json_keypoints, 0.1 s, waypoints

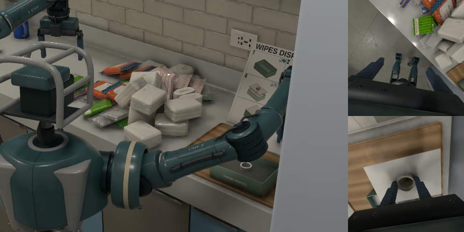R 305 -639 112, 1 -1 -100, -48 -88 1, 44. L 439 87 283, 0 0 -100, 0 -100 0, 110. Base. Camera -1127 -458 943, 87 10 -47, 13 -99 2
{"right": {"points": [304.1, -637.4, 232.0, 320.4, -611.0, 111.8, 289.6, -667.2, 112.3]}, "left": {"points": [438.7, 87.2, 403.5, 438.8, 22.1, 283.5, 438.7, 152.1, 283.4]}, "base": [0.0, 0.0, 0.000]}

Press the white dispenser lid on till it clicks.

{"right": {"points": [255.8, -580.3, 234.9, 268.5, -556.8, 114.8, 242.2, -604.5, 115.0]}, "left": {"points": [438.6, 87.4, 403.3, 438.9, 22.3, 283.4, 438.7, 152.3, 283.3]}, "base": [-0.3, 0.0, 0.000]}
